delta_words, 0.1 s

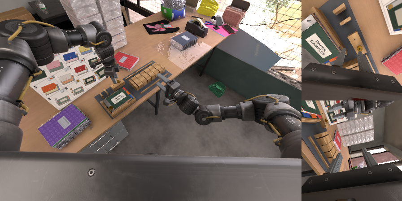R 45 493 434, -66 0 75, 0 -100 0, 60. L -223 566 505, 0 100 0, -2 0 100, 35. Base. Camera 1428, 0 85 52, 100 0 0

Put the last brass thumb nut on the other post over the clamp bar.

R down 1 L down 12 away 20 ccw 27 tipleft 1 B500500500
